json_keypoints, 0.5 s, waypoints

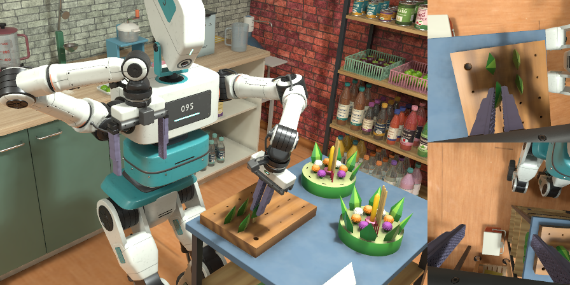R 303 -277 1107, 0 0 -100, 0 100 0, 128. L 467 6 925, -25 -2 -97, -96 -7 25, 12. Base. Camera 1262 -897 1752, -66 60 -46, 66 75 3
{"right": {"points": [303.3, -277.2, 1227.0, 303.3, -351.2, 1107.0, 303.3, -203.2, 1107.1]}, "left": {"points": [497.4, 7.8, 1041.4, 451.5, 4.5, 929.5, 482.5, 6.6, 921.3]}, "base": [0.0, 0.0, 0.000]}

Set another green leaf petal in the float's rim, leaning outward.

{"right": {"points": [303.3, -277.2, 1226.9, 303.3, -351.1, 1106.9, 303.3, -203.1, 1106.9]}, "left": {"points": [509.1, 79.1, 1099.0, 469.3, 79.1, 985.3, 488.8, 79.0, 980.3]}}
